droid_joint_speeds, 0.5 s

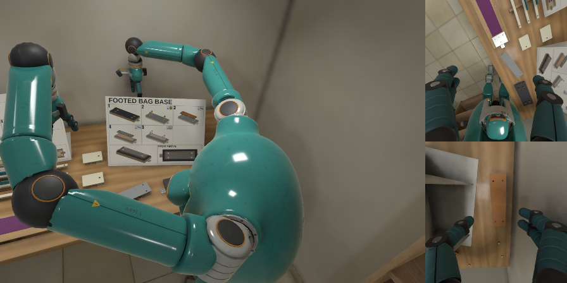R joints 79 89 -66 74 -81 90 -116, 479 -537 996, 0 -1 -100, 50 -87 1, 78, tips 0 -48 146, 12 47 147, -12 47 147. L joints 119 37 -66 70 -73 108 -26, 486 24 1182, 0 0 -100, 0 -100 0, 126, tips 0 75 145, 12 -74 147, -12 -74 147. Torso joints 470. Base. Camera 91 491 1700, 0 -75 -66, -98 -12 14

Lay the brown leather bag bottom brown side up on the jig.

[-0.24, -0.08, -0.06, 0.02, -0.02, -0.32, 0.01, 0.38, 0.000, 0.000, 0.000, 0.000, 0.000, 0.000, 0.000, 0.000, 0.000, 0.01, 0.00, 0.00, 0.00, 0.00, 0.00, 0.00, 0.00, 0.000, 0.000, 0.000, 0.000, 0.000, 0.000, 0.000, 0.000, 0.000, -0.002, 0.000, 0.000, 0.000]
